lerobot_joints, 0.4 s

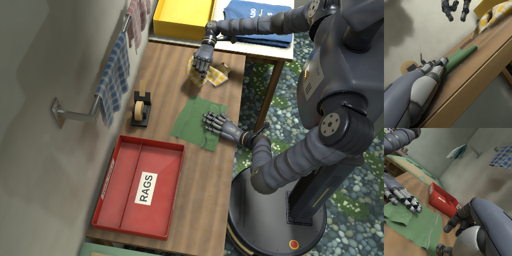R joints 14 41 -17 57 120 -85 -110, 447 -307 865, 10 58 -81, 15 80 59, 10, tips 15 28 124, 15 64 125, 6 44 74, -10 40 66, -22 39 60. L joints 27 5 -112 68 -56 -63 119, 351 -116 733, 49 -26 -83, -73 39 -55, 29, tips 55 -104 74, 27 -144 97, 4 -154 102, -17 -144 98, -39 -121 88. Torso joints 825. Base. Camera 427 765 2099, 3 -54 -84, -99 -10 3
{"right_j1.pos": 14.3, "right_j2.pos": 40.9, "right_j3.pos": -16.6, "right_j4.pos": 56.8, "right_j5.pos": 120.1, "right_j6.pos": -84.9, "right_j7.pos": -109.8, "right_grip.pos": 11, "right_thumb_x.pos": 15.1, "right_thumb_y.pos": 28.4, "right_thumb_z.pos": 124.5, "right_index_x.pos": 15.2, "right_index_y.pos": 64.1, "right_index_z.pos": 125.2, "right_middle_x.pos": 6.3, "right_middle_y.pos": 43.5, "right_middle_z.pos": 74.4, "right_ring_x.pos": -9.9, "right_ring_y.pos": 40.1, "right_ring_z.pos": 66.2, "right_little_x.pos": -21.6, "right_little_y.pos": 39.0, "right_little_z.pos": 59.9, "left_j1.pos": 26.7, "left_j2.pos": 4.8, "left_j3.pos": -112.5, "left_j4.pos": 67.6, "left_j5.pos": -56.3, "left_j6.pos": -62.6, "left_j7.pos": 119.4, "left_grip.pos": 31, "left_thumb_x.pos": 55.3, "left_thumb_y.pos": -104.3, "left_thumb_z.pos": 73.9, "left_index_x.pos": 27.1, "left_index_y.pos": -143.7, "left_index_z.pos": 97.0, "left_middle_x.pos": 4.4, "left_middle_y.pos": -153.5, "left_middle_z.pos": 101.7, "left_ring_x.pos": -17.4, "left_ring_y.pos": -144.3, "left_ring_z.pos": 97.7, "left_little_x.pos": -39.4, "left_little_y.pos": -120.6, "left_little_z.pos": 88.3, "t1.pos": 825.1, "forward.pos": 0.0, "left.pos": 0.0, "turn_left.pos": 0.0}

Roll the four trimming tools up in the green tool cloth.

{"right_j1.pos": 14.4, "right_j2.pos": 40.8, "right_j3.pos": -16.7, "right_j4.pos": 56.7, "right_j5.pos": 120.1, "right_j6.pos": -84.9, "right_j7.pos": -109.8, "right_grip.pos": 11, "right_thumb_x.pos": 15.0, "right_thumb_y.pos": 28.7, "right_thumb_z.pos": 124.4, "right_index_x.pos": 15.6, "right_index_y.pos": 64.4, "right_index_z.pos": 125.6, "right_middle_x.pos": 6.3, "right_middle_y.pos": 43.4, "right_middle_z.pos": 74.4, "right_ring_x.pos": -9.9, "right_ring_y.pos": 40.1, "right_ring_z.pos": 66.3, "right_little_x.pos": -21.4, "right_little_y.pos": 39.0, "right_little_z.pos": 60.0, "left_j1.pos": 27.1, "left_j2.pos": 4.2, "left_j3.pos": -111.6, "left_j4.pos": 66.6, "left_j5.pos": -55.1, "left_j6.pos": -61.6, "left_j7.pos": 118.7, "left_grip.pos": 32, "left_thumb_x.pos": 56.5, "left_thumb_y.pos": -103.1, "left_thumb_z.pos": 74.8, "left_index_x.pos": 27.2, "left_index_y.pos": -143.7, "left_index_z.pos": 96.9, "left_middle_x.pos": 4.5, "left_middle_y.pos": -153.6, "left_middle_z.pos": 101.7, "left_ring_x.pos": -17.3, "left_ring_y.pos": -144.2, "left_ring_z.pos": 97.8, "left_little_x.pos": -39.2, "left_little_y.pos": -122.8, "left_little_z.pos": 85.5, "t1.pos": 824.9, "forward.pos": 0.0, "left.pos": 0.0, "turn_left.pos": 0.0}
